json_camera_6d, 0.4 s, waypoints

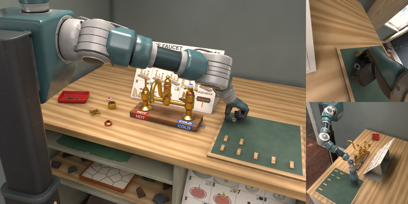R 359 85 1289, -2 90 44, 93 -14 33, 8, tips 18 30 106, 18 62 108, 6 44 68, -10 40 60, -21 40 55. Base. Camera 1512, 2 -89 -45
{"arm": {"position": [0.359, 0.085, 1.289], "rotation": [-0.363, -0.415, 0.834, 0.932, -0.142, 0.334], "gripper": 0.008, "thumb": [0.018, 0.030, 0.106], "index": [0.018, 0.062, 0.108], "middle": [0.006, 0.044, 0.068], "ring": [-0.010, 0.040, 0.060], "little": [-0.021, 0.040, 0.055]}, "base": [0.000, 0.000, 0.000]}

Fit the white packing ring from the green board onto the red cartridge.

{"arm": {"position": [0.359, 0.083, 1.288], "rotation": [-0.365, -0.414, 0.834, 0.931, -0.142, 0.337], "gripper": 0.000, "thumb": [0.018, 0.032, 0.105], "index": [0.019, 0.058, 0.107], "middle": [0.006, 0.045, 0.065], "ring": [-0.010, 0.042, 0.057], "little": [-0.021, 0.041, 0.053]}, "base": [0.000, 0.000, 0.000]}
